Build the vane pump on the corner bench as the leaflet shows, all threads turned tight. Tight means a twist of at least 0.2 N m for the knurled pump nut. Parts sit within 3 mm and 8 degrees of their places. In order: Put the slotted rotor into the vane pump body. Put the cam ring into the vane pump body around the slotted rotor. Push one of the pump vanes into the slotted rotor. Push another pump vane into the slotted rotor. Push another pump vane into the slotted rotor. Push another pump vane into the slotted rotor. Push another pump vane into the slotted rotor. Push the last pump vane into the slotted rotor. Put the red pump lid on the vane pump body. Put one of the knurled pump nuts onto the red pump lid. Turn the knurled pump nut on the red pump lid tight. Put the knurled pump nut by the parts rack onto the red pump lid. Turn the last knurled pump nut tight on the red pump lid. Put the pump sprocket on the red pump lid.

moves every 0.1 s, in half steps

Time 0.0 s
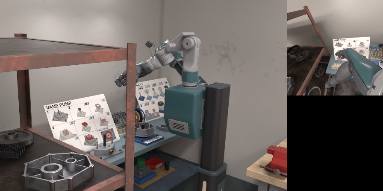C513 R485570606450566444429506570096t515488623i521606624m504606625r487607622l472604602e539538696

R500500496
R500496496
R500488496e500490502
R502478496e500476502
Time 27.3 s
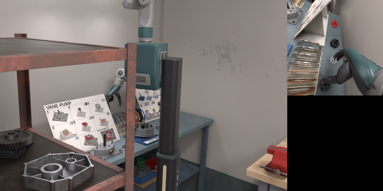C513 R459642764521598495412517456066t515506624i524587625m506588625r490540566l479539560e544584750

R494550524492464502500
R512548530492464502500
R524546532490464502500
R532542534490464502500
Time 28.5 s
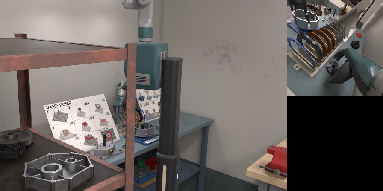C513 R472664781522597489456500410066t515506624i524587625m506588625r490540566l479539560e517589752

hold
R502498496
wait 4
R504498494
hold
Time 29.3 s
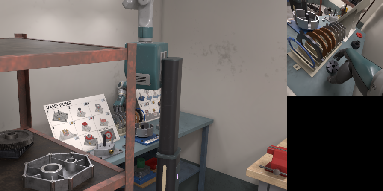C513 R473664781522597489456500410066t515506624i524587625m506588625r490540566l479539560e517589752

hold
R502496496
hold
R500498496
R496504492
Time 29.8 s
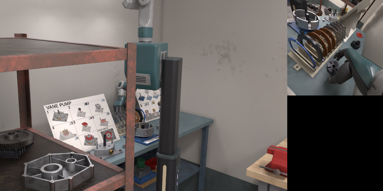C513 R473664781522597489456500410066t515506624i524587625m506588625r490540566l479539560e517589751

R490510488
R488520484
R488526486
R492528490
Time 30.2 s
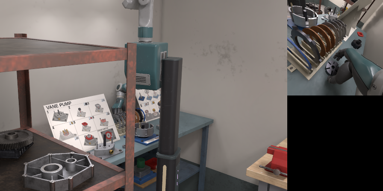C513 R470668779522597489456500410066t515506624i524587625m506588625r490540566l479539560e514591750

R498526496t500503500i500497500m500497500
R502520496t500505500i500495500m500495500
R504510496i500495500m500495500
Rt500505500i500495500m500495500
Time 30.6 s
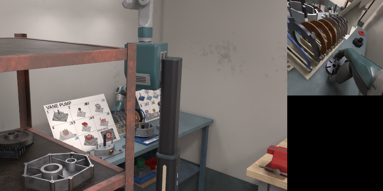C513 R470673779522597489456500410057t515511624i524582625m506583625r490540566l479539560e509592749

R502498496t500504500i500495500m500495500
Rt500504500i500495500m500495500
Rt500504500i499500500m500495500
Rt500508499i499496499m500497499
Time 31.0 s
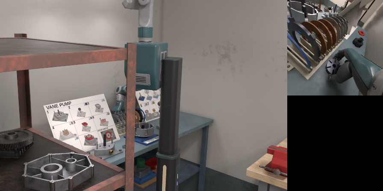C513 R470673779522597489456500410052t515513625i524580625m506579626r490540566l479539560e509592749

Rt501525495i499488498m500490497r500501498l500500498
Rt503540488i499480496m500482494r500500497l500500497
Rt504543486i498478495m500479493
Rt504543486i498476495m500477493r500500497l501500497
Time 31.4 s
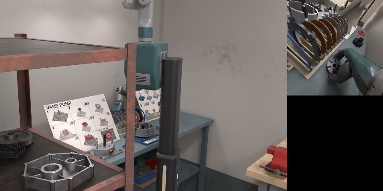C513 R470673779522597489456500410048t515516624i524579625m506579625r490540563l479539557e509592749

Rr500500497
Rt504543485m499477493l501501498
Rr500500497l500500498
R502490496
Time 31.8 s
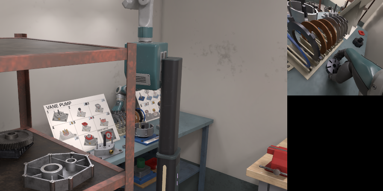C513 R470673779522597489456500410047t515516624i525578625m506578625r490540560l479539554e509592749

R502478496r500501497l500500498
R502460496502502502500
R502446494504504502500
R496428494506510502500r499501498l500501499
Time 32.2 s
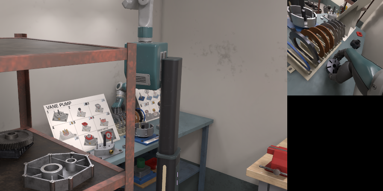C513 R469665779521597491454501411047t515515624i525578625m506578625r490541558l479540552e517591750

R486410494512518504500
R478394490516526506500
R474388484518530506500
R470386478518530506500r500502499l500501499e560452517
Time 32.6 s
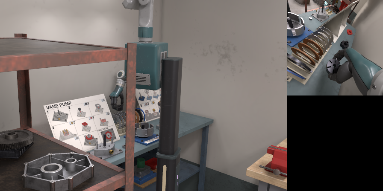C513 R465647778518598498440509420047t515516624i525578625m506578625r490541556l479541552e532585753

R466388474516530506500
R464390468514530506500
R462394464514528506500
R458398456512528506500
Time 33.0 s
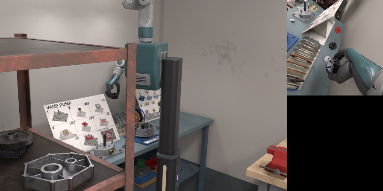C513 R456622772514599508423516438047t515516624i525578625m506578625r490543556l478542551e540575756

R456402450510528506500
R453408444510528506500
R451414438510526504500
R449420430508526504500
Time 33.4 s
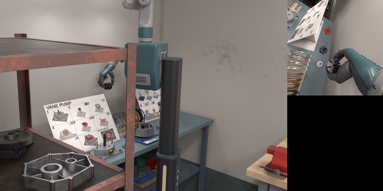C513 R446604761513598513412518456047t515516624i525578625m506578625r490543556l478542551e539569759

R449426424506526504500
R449434418506524506500
R449442412504524506500
R451452404502522504500
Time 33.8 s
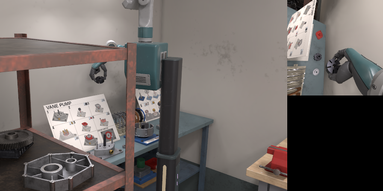C513 R436592747513598515406517470047t515516624i525578625m506578625r490543556l478542551e526571761

R453460400502522504500
R455470396502522504500
R461480392500522504500
R467492388498520504500
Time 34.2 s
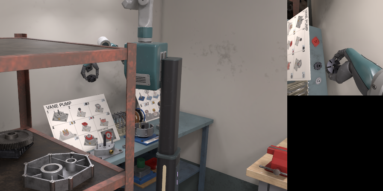C513 R425586724512598514402514488047t515516624i525578625m506578625r490543556l478542551e505577757

R473502386498518506500e422508475
R481512388498518506500e436492483
R491522390496518504500e442488485
R501532390494518504500e444502477
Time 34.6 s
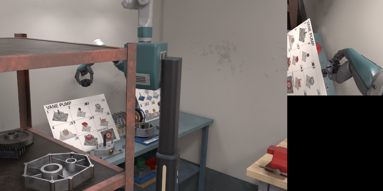C513 R421590701511599511401511500047t515516624i525578625m506578625r490543556l478542551e489577752

R507540392492516504500e450510470
R517548398492516506500e460518468
R525554404492514506500e470534462
R535560410490514506500e482552456
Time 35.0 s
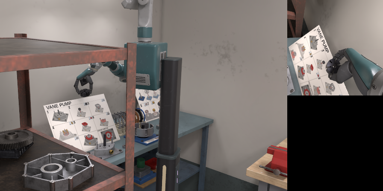C513 R424599682508600506401507510047t515516624i525578625m506578625r490543556l478542551e479581745

R543566416488514504500e496560454
R549568422488514506500e512562458
R553570428488512506500e526562462
R559572433488510506500e538560468
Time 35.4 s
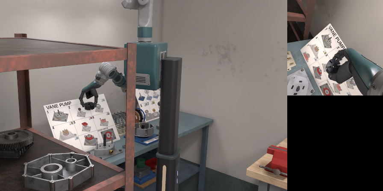C513 R435615664503600495402504520047t515516624i525578625m506578625r490543556l478542551e480595736

R565574439486510506500e550556474
R568572447484510506500e566554479
R568570453484510506500e580550483
R564564461486508508500
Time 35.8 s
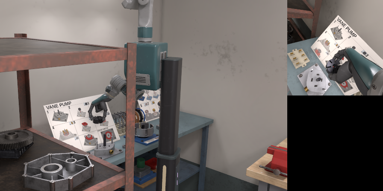C513 R446628654498599485404502527047t515516624i525578625m506578625r490543556l478542551e493606731

R556554467488506506500
R544544476490504504500
R534534482492504504500
R524524488494504504500
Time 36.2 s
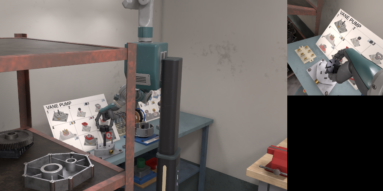C513 R457639648493597478405500531047t515515624i525578625m506578625r490543556l478542551e506610730

R512516492
R504510496500500500500
hold
hold
hold
